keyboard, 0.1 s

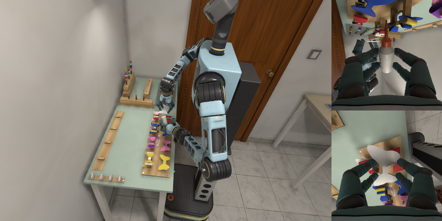R 56 850 1008, 2 100 0, 94 -2 -35, 41, tips 18 -28 131, 19 29 131, -19 29 131, -19 -29 131. L 50 809 830, -47 31 82, -87 0 -50, 27, tips 19 21 131, 19 -22 131, -19 -22 131, -19 21 131. Base. Camera 963, 4 65 76, 100 -7 0

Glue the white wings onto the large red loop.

R> d4 f13 s3 q4 x14 L> x15
